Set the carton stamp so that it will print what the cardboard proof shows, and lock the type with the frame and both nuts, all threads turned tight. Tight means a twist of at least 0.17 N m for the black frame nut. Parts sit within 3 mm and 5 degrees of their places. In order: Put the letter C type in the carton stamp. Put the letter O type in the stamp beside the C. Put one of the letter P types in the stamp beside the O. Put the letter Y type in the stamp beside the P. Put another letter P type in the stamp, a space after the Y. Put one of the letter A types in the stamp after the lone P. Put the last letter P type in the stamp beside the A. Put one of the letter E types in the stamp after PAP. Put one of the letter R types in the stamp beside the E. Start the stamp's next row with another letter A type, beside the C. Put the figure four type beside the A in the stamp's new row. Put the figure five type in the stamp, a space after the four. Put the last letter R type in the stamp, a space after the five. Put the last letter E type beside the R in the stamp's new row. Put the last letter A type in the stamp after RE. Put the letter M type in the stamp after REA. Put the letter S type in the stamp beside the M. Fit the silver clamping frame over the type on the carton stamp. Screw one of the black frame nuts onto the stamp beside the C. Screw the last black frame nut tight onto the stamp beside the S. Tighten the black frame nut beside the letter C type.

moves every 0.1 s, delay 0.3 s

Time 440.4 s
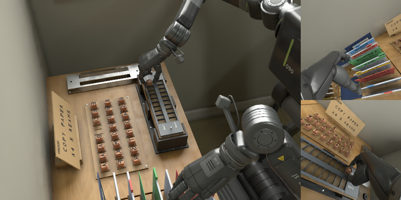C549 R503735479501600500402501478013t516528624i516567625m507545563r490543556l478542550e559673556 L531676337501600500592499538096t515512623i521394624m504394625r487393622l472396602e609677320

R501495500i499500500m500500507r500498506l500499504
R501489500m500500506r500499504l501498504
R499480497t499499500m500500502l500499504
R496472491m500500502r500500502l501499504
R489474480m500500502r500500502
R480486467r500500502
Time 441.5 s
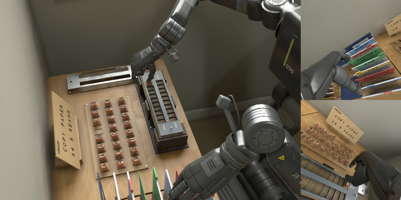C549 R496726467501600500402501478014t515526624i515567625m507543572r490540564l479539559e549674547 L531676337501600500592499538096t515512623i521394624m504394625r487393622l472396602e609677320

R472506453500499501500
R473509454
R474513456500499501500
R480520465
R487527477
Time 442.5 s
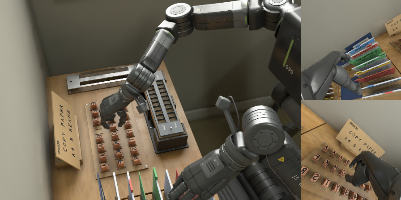C549 R473740427501600500403501476014t515526624i515567625m507543574r490540566l478539559e531684505 L531677336501600500592499538096t515512623i521394624m504394625r487393622l472396602e609677320

hold
R501507501
R501514502500499500500
R501517501
R501513501
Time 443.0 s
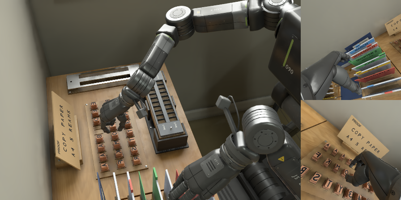C549 R473744427500600500403500476014t515526624i515567625m507543574r490540566l478539559e531686504 L531677336501600500592499538096t515512623i521394624m504394625r487393622l472396602e609677320

R501507500
hold
hold
hold
Rt500504500i500496500
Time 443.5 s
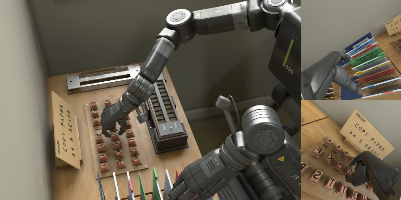C549 R473751427500600500403500475014t515526624i515567625m507543574r490540566l478539559e532689504 L531677336501600500592499538096t515512623i521394624m504394625r487393622l472396602e609677320

hold
Rt500504500i500496500
Rt500504500i500496500
Ri500495500
Rt501500500i500499500
Rt501505498i501494498m500500499r500500499l500500499
Rt501511497i502489496m500500497r500500497l501500497
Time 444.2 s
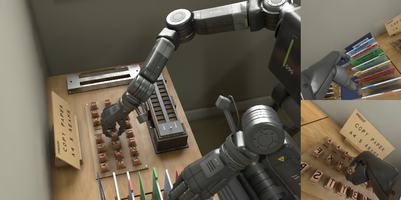C549 R473751427500600500403500475008t515530624i515563625m507543574r490540566l478539559e532689504 L531677336501600500592499538096t515512623i521394624m504394625r487393622l472396602e609677320

Rt501514496i502487496
Ri502488496m500500497r500500497l501501497
Rt501514496i502487496m500500497r500500497l501501497
Rm500500497
Rm500500497r500500497l500500498
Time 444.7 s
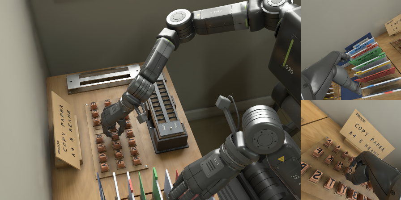C549 R473751427500600500403500475006t515531624i516561625m507544572r490540563l479539557e532689504 L531677336501600500592499538096t515512623i521394624m504394625r487393622l472396602e609677320

hold
R501495501m500500497r500501497l500500498
R501488501
R500477501m500500497l500501498
R501466500r499501499
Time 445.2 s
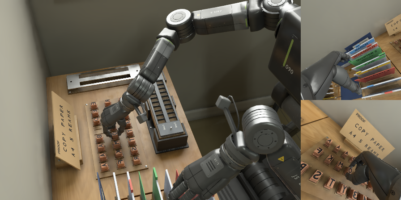C549 R473751427500600500403500475006t515531624i516561625m507544567r490540559l479540553e532689504 L531677336501600500592499538096t515512623i521394624m504394625r487393622l472396602e609677320

R503456502
R506451507m500501498r499501499l500501499
R511453517
R519462527
R526475536500501500500
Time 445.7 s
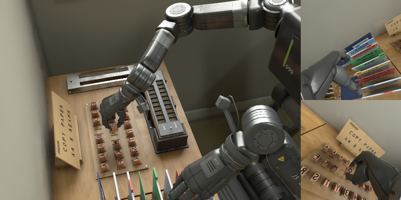C549 R473736428500600500403500475006t515531624i516561625m507544564r490542557l478541551e531683506 L531677336501600500592499538096t515512623i521394624m504394625r487393622l472396602e609677320

R530486542
R532495545
R533500546500501499500
R532500545
R532500545
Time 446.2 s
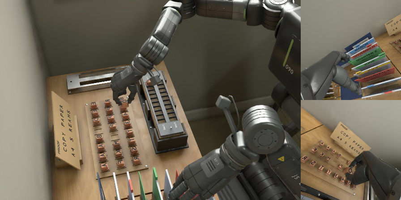C549 R484722444499600500403499476006t515531624i516561625m507545562r490542556l478542551e534676523 L531676337501600500592499538096t515512623i521394624m504394625r487393622l472396602e609677320

R531500543
R530502541
R525508532
R516517521
R508521509
